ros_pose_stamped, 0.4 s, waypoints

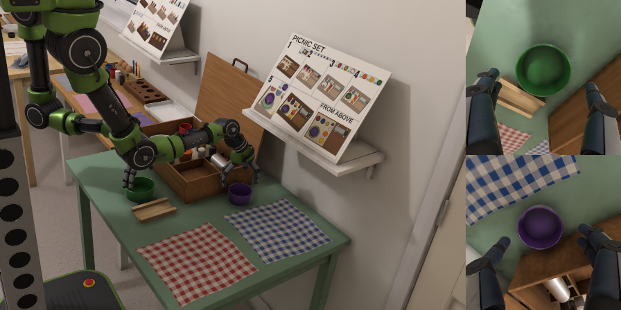R 652 -194 86, 0 0 -100, -94 34 0, 108, tips 0 -63 146, 12 62 147, -12 62 147. L 333 -8 86, 0 0 -100, 83 56 0, 126, tips 0 77 145, 12 -76 146, -12 -75 146. Base. Camera -219 -1369 1027, 50 71 -49, 84 -53 9
right_pose: {position: {x: 0.6515, y: -0.1941, z: 0.0861}, orientation: {x: -0.573, y: 0.819, z: 0.000, w: 0.002}}
right_gripper: {position: 0.1079}
right_thumb: {thumb_x: 0.0000, thumb_y: -0.0632, thumb_z: 0.1456}
right_index: {index_x: 0.0115, index_y: 0.0618, index_z: 0.1469}
right_middle: {middle_x: -0.0115, middle_y: 0.0618, middle_z: 0.1470}
left_pose: {position: {x: 0.3329, y: -0.0076, z: 0.0864}, orientation: {x: 0.469, y: 0.883, z: -0.001, w: 0.000}}
left_gripper: {position: 0.1261}
left_thumb: {thumb_x: 0.0000, thumb_y: 0.0768, thumb_z: 0.1448}
left_index: {index_x: 0.0115, index_y: -0.0757, index_z: 0.1459}
left_middle: {middle_x: -0.0115, middle_y: -0.0751, middle_z: 0.1459}
base: {forward: 0.0000, left: 0.0000, turn_left: 0.000}

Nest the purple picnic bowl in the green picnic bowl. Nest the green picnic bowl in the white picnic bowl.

right_pose: {position: {x: 0.6592, y: -0.1957, z: 0.0492}, orientation: {x: -0.573, y: 0.820, z: -0.002, w: -0.001}}
right_gripper: {position: 0.1082}
right_thumb: {thumb_x: 0.0000, thumb_y: -0.0635, thumb_z: 0.1453}
right_index: {index_x: 0.0115, index_y: 0.0615, index_z: 0.1468}
right_middle: {middle_x: -0.0115, middle_y: 0.0621, middle_z: 0.1469}
left_pose: {position: {x: 0.3305, y: -0.0063, z: 0.0472}, orientation: {x: 0.469, y: 0.883, z: -0.001, w: 0.001}}
left_thumb: {thumb_x: 0.0000, thumb_y: 0.0762, thumb_z: 0.1446}
left_index: {index_x: 0.0115, index_y: -0.0756, index_z: 0.1460}
left_middle: {middle_x: -0.0115, middle_y: -0.0746, middle_z: 0.1463}
base: {forward: -0.0001, left: 0.0001, turn_left: 0.000}
